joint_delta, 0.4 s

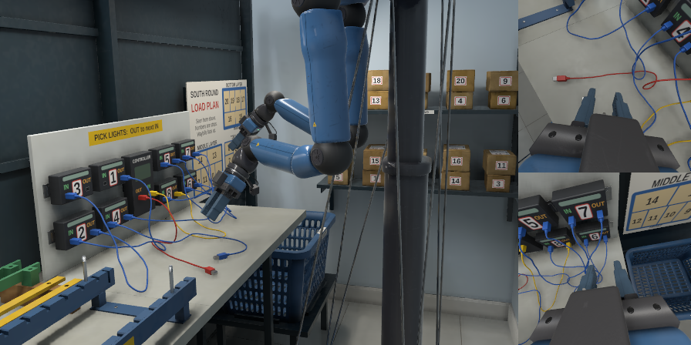R joints 18 -9 124 13 -72 -17, 504 -304 248, 70 0 -71, -1 -100 0, 34. L joints -35 -14 108 -40 -87 81, 398 165 122, 44 47 -76, 73 -69 0, 34. Torso joints 826. Base. Camera -189 1410 495, 33 -93 -19, -94 -33 -3

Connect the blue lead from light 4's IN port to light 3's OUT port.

L432483416499488674500 B500500500
